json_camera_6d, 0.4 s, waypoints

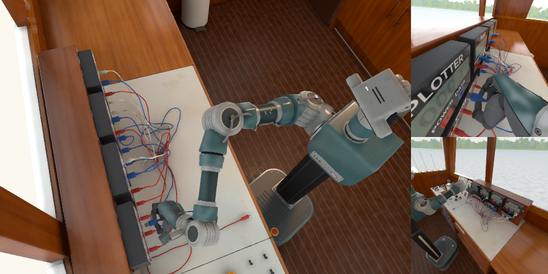R -164 275 963, -56 53 64, -35 -85 39, 5, tips 18 33 107, 18 59 108, 6 45 63, -10 43 56, -22 42 51. Base. Camera 1985, 8 -46 -89
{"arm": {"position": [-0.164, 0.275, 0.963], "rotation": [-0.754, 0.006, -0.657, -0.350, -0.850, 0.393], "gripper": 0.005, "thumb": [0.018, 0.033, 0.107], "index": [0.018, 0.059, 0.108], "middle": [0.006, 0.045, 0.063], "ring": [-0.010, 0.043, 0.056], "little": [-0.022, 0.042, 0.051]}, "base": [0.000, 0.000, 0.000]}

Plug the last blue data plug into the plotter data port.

{"arm": {"position": [-0.176, 0.279, 0.958], "rotation": [-0.750, -0.012, -0.661, -0.323, -0.866, 0.382], "gripper": 0.000, "thumb": [0.018, 0.037, 0.104], "index": [0.019, 0.053, 0.105], "middle": [0.006, 0.044, 0.064], "ring": [-0.010, 0.041, 0.057], "little": [-0.021, 0.041, 0.052]}, "base": [0.000, 0.000, 0.000]}
